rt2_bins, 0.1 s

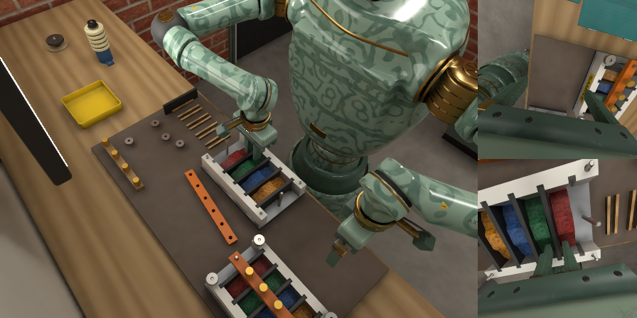R 363 -50 869, 0 0 -100, -1 -100 0, 20. L 404 283 955, 0 0 -100, 100 -1 0, 110. Base. Camera 737 325 1597, -37 -43 -82, -76 65 1

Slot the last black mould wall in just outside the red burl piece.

0 129 128 130 128 128 128 209 128 128 128 128 128 128 0 128 128 128
